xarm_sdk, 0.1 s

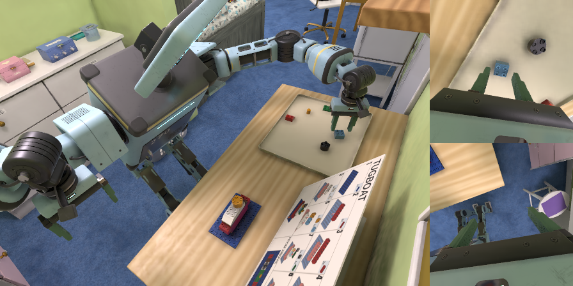R 301 -379 224, 0 0 -100, 0 -100 0, 110. L 598 424 51, 1 -1 -100, -85 -52 0, 47. Base. Camera 743 -357 718, -52 47 -71, 75 66 -11
right.set_servo_cartesian([300.7, -378.5, 223.8, -180.0, 0.0, 0.0])
right.set_gripper_position(850)
left.set_servo_cartesian([597.9, 423.8, 51.4, 179.9, -0.8, -58.4])
left.set_gripper_position(366)
base.move(0.0, 0.0, 0.0)

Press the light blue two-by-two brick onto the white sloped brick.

left.set_servo_cartesian([598.0, 423.6, 51.5, 179.9, -0.8, -58.4])
base.move(-0.2, 0.1, 0.0)
